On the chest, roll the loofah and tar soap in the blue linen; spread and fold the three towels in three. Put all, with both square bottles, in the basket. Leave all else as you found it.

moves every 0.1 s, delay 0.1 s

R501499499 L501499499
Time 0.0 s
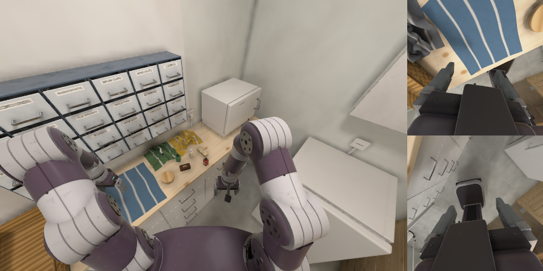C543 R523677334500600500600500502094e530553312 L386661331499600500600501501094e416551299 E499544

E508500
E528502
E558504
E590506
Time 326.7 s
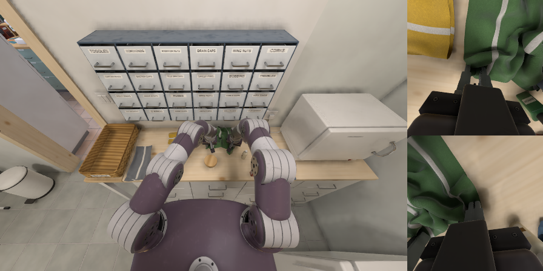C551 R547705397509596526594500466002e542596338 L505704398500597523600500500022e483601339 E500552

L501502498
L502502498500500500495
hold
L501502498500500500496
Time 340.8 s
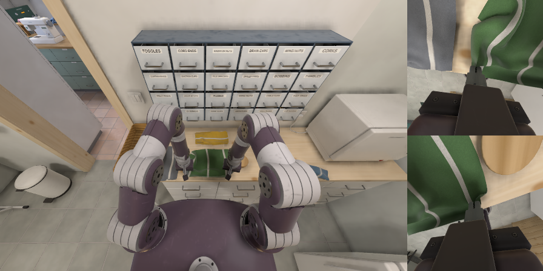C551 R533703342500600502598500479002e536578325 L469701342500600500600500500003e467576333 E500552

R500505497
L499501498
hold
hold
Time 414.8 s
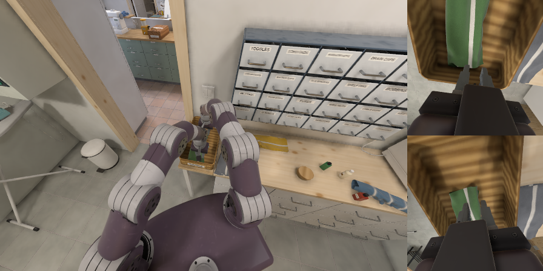C551 R498683410501600509597501478027e512583349 L489681365500600506597501478027e469576314 E480552

R501478479499500499507 L498478484499500500507
R501484481 L500484485
R501490486 L500491489
R500496492 L499496494
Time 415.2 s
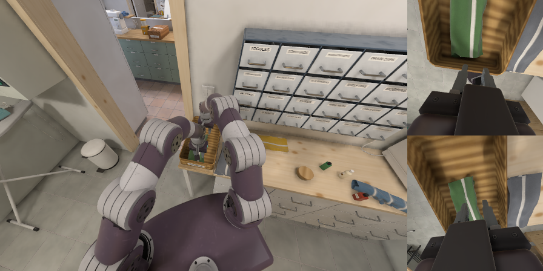C551 R498675403502600509597500478034e513574344 L489673360501600506597500478034e468569311 E480552

hold
hold
L500499499
hold
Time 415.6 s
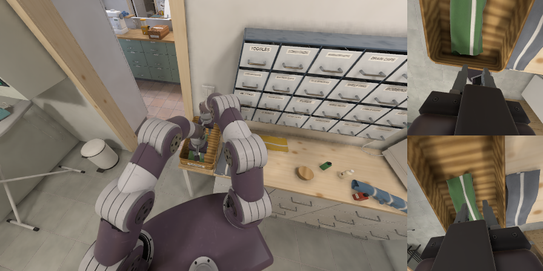C551 R499674401502600508597500478034e513574344 L489673359501600505597500478034e468568310 E480552

hold
hold
hold
B498497500
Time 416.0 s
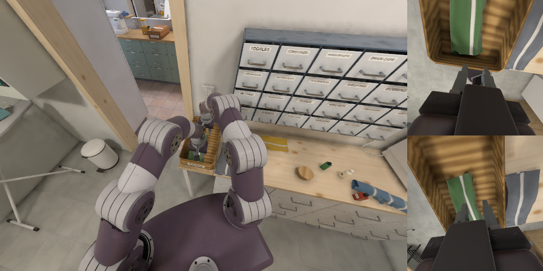C551 R499674402502600508597500478034e512574344 L489673359501600505597500478034e468568310 E480552

B493489500
B485478501
B477468501
B471460501
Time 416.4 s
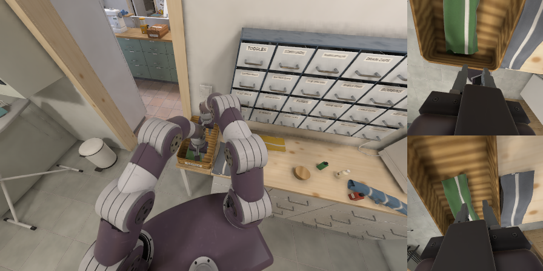C551 R500674401503600508597499478034e515573343 L490673358502600505597499478034e470568309 E480552

B467453501
B466451502
R499500500 B466452502
B469455501
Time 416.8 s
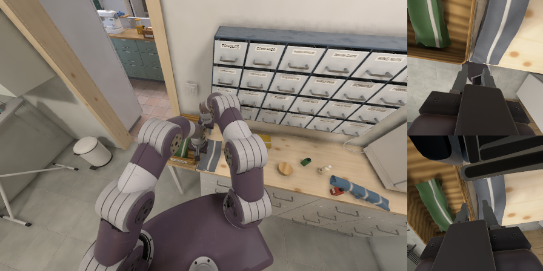C551 R498674401502600508597500478034e509573345 L489673359501600505597500478034e464568311 E480552

B474462501
B479471501
B486481500
hold
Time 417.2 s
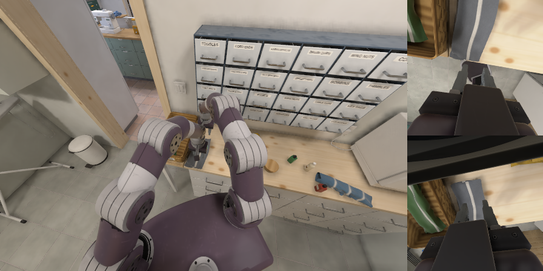C551 R497674402502600508597500478034e510574344 L487673359501600505597500478034e465568311 E480552

hold
hold
hold
hold
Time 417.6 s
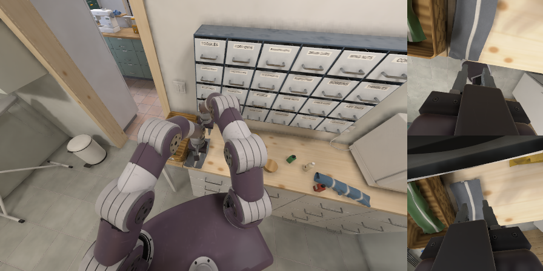C551 R499674401502600508597499478034e513574344 L489673359501600505597500478034e468568310 E480552

hold
hold
hold
hold
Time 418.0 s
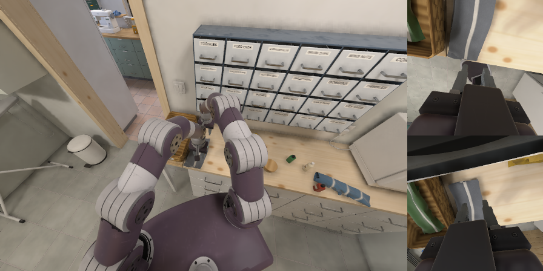C551 R498674401502600508597500478034e512574344 L489673359501600505597500478034e467568310 E480552

R501504499 L500504498500500501500
R503510498501500502500 L501510497
R505518498501500503500 L502519497500500502500
R506525498501501503500 L502526497500500503500
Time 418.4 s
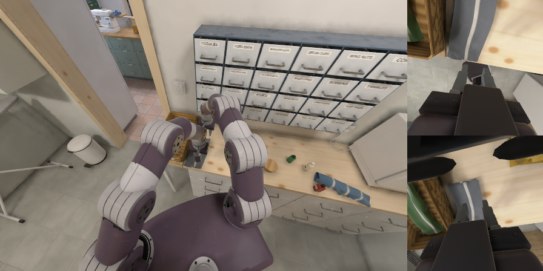C551 R500678401500600509597502478034e513575344 L489676359500600505597501478034e469570311 E480552

R505529498501501503500 L501529497501500503500
R504529498501500503500 L500529497501500503500
R503529498501500502500 L500529497
R502528498 L500529497500501501500
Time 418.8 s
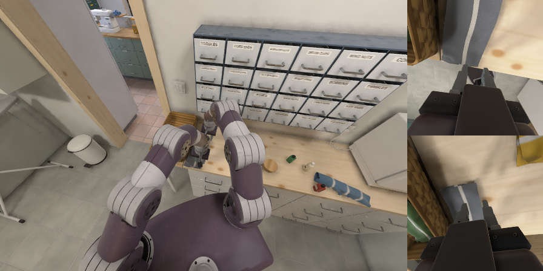C551 R502692401496600509597506477034e515584349 L490691358495600505597506477034e473582315 E480552

R501529498501500501500 L499529497
R500528499 L498528498501500500497
R500521499 L498521498
R499512499 L499512498
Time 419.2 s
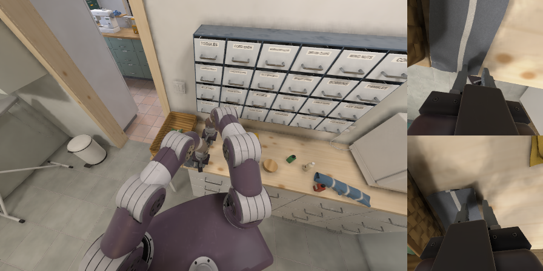C551 R502704401495599509597507477034e515593351 L490703357494600505597507477034e474591317 E480552

R499505498 L499505498
L499502498
hold
hold
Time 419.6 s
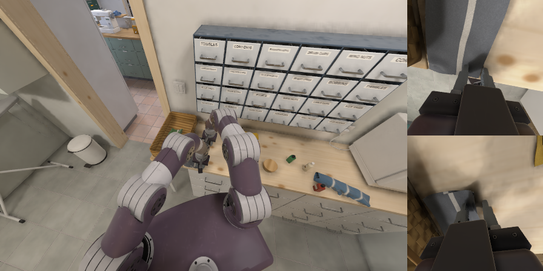C551 R502705401495599510597507477034e515594352 L490704358494600505597507477031e475592318 E480552

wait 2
R499502499500500500495 L498502499500500499496
R498502499 L497502499500500499493
R497501499500500500495 L497502499
R496501499 L497502499500500500494
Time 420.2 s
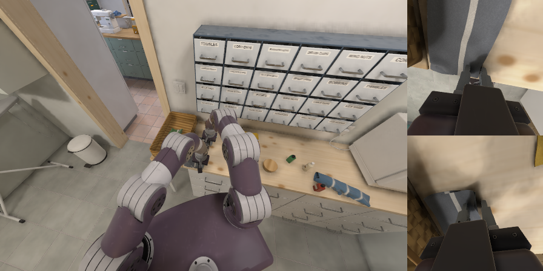C551 R502705402495599510597507477030e515595352 L489704358494600506597507477024e474592318 E480552

R496501500500500499495 L496502499
R496501500 L496503499500500500495
R497501499500500500495
R497501499 L497503498499500500494
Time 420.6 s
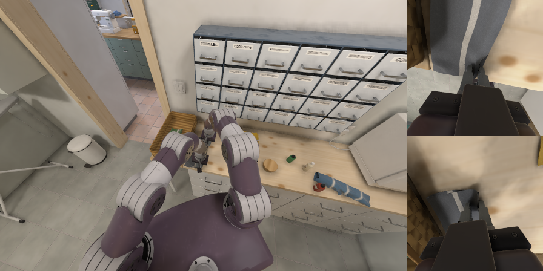C551 R501705402495599510597507477019e514595352 L488704359494600506597507477015e474592318 E480552

R497502499500500500495 L496503498
R497502500 L495503499500500500497
R497502499500500500496
R497502499 L496503498500500500497
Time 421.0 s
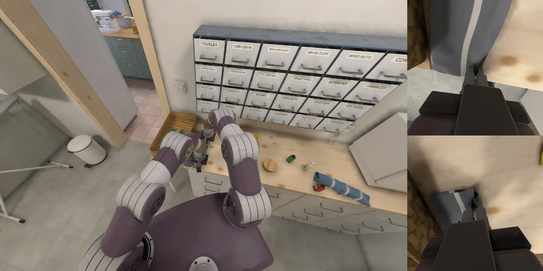C551 R500705402495599510597507477008e513595353 L487704359494600506597507477009e473591319 E480552

R497502499500500499497 L496503498
R497502499 L495504499499500500497
L496504499
hold
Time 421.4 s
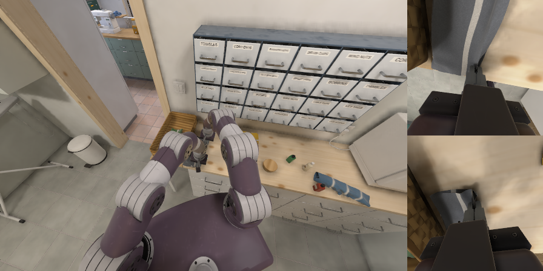C551 R499705403495599511597507477006e513595353 L486703359494600505597507477004e472591319 E480552

R499503499499500500497
hold
hold
R499499498 L498500499500500499500
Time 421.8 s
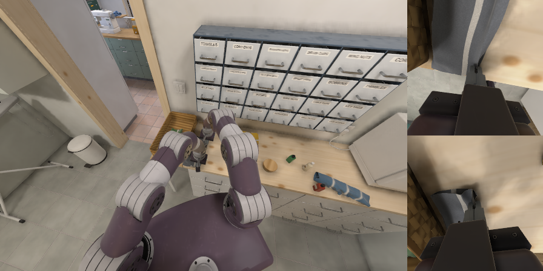C551 R499705403495599510597507477005e513595353 L486703359494600505597507477004e472591319 E480552

R498493498 L497494499501500499500
R497484499 L497484499
R496474499 L497473499501500500500
R495467498 L496468499501500500497
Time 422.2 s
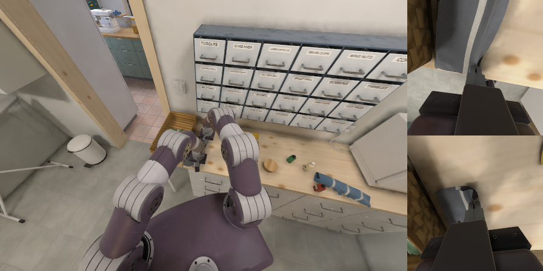C551 R498700402495599510597507477003e513589349 L486699358495600506597507477003e471584316 E480552

R494467497500500500497 L494468499
R494469498 L494469500
R493469500500500501500 L494469501500500501500
R492469501 L493470501
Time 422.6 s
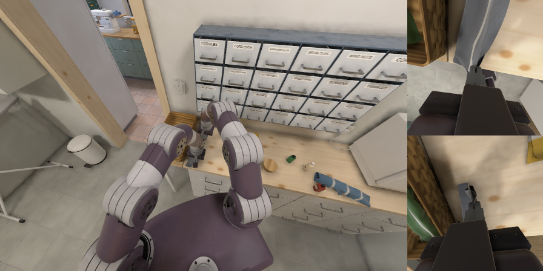C551 R496688402495599510597507477003e512582348 L484687359495600507597507477002e469577314 E480552

R491470500500500501500 L492471501500500501500
R490470500 L490470501500500502500
R489471501501500501500 L489471502500500502500
R488471502501500502500 L488472502500500502500
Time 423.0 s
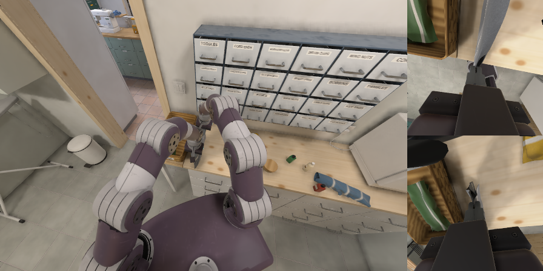C551 R492675402494599511597509477003e512574344 L480674360493599508597509477002e466568310 E480552

R486471502501500502500 L487472503500500502500
R485473502501500502500 L486472503500500502500
R484473503501500502500 L486474503501500503500
R488480502501499502500 L489481502
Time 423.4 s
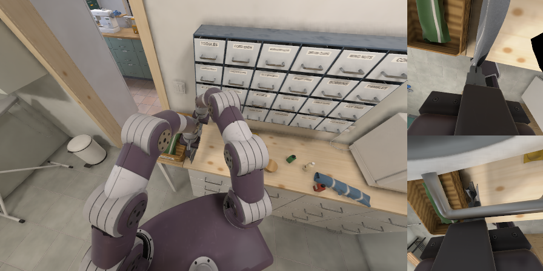C551 R487662404491599513597512477003e511568341 L475661361491599508597511477002e462561306 E480552

R492487501 L492487501
R496494500 L496493500500500501500
hold
hold
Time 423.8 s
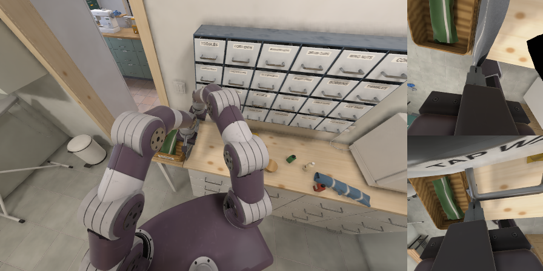C551 R483656405489599513596513477003e510566340 L471655362488599509596513477002e460558305 E480552

L499500499
hold
hold
hold
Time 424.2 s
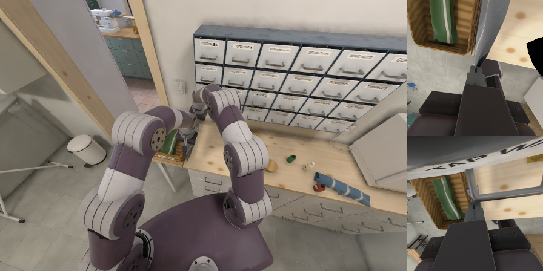C551 R483657405489599513596514477003e510566340 L471655362488599509596514477002e460558305 E480552

hold
hold
R496493499501500501500 L497494500500500501500
R493488500501500502500 L494489501500500502500
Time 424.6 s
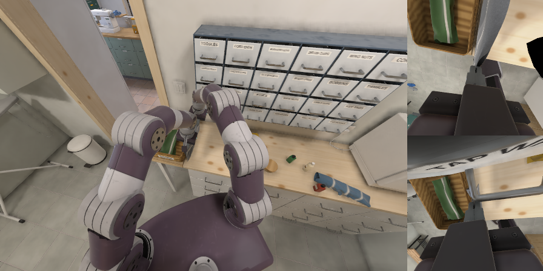C551 R483656405489599513596514477003e510566339 L471655362488599508596514477002e460558305 E480552

R492487500500500503500 L492487501501500502500
R492488500 L493488501501500502500
R495492500501500501500 L496492500
hold
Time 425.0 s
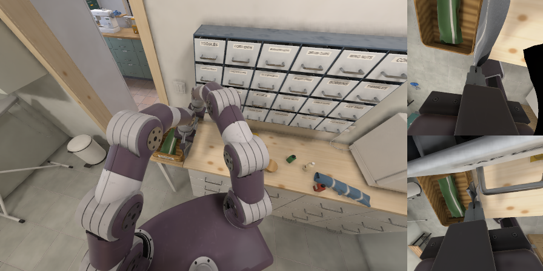C551 R480652405486598514596517477003e510565339 L468651363485598509596516477002e459556304 E480552

hold
hold
hold
hold
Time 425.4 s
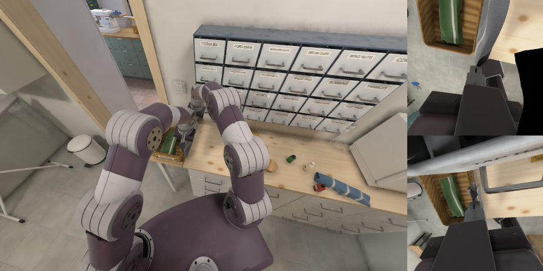C551 R480651406486598514596517477003e509564338 L468650363485598509596517477002e459556303 E480552

B502503500
B508512500
B517523499
B525534499
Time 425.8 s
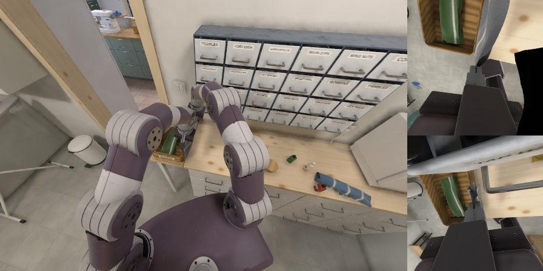C551 R478651406485598515596518477003e505564340 L467650364484598509596518477002e454556305 E480552

L493501501 B530541499
B533547499
B534548499
B534548499
